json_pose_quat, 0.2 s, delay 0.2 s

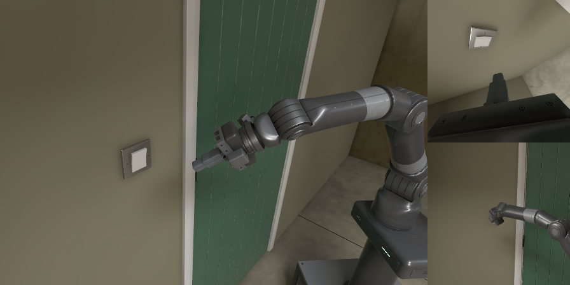R 847 243 1225, 82 -11 -56, -57 -28 -77, 0. Camera 883 788 1569, -11 -88 -46, -99 9 5
{"arm": {"position": [0.847, 0.243, 1.225], "rotation": [0.240, -0.693, 0.549, -0.401], "gripper": 0.000}}

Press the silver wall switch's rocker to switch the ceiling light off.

{"arm": {"position": [0.940, 0.218, 1.218], "rotation": [0.287, -0.643, 0.512, -0.492]}}
